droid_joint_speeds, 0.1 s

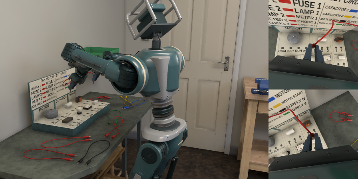R joints 74 42 -70 90 54 -75 46, 629 -228 231, 56 -1 -83, -1 -100 0, 11. L joints 107 9 -118 84 67 -59 89, 611 15 229, 64 1 -77, 2 -100 0, 11. Torso joints 462. Base. Camera -645 1254 701, 52 -81 -27, -84 -54 1

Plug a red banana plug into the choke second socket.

[0.07, -0.60, -0.04, -0.91, -0.19, 0.16, -0.09, 1.00, -0.32, -0.31, 0.02, -0.69, 0.02, 0.09, -0.19, 1.00, 0.001, 0.000, 0.000, 0.00]
